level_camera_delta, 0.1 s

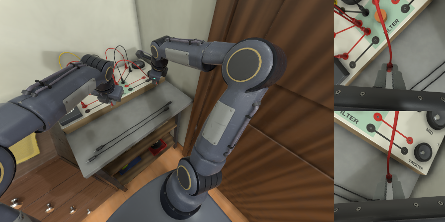R -63 429 554, -22 91 35, 24 -29 93, 11. L -244 429 407, -18 93 31, 96 23 -13, 11. Base. Camera 547, 0 77 63, 100 0 0

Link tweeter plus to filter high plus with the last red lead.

R476500540502518527489 L505501560526486492489 B500500500
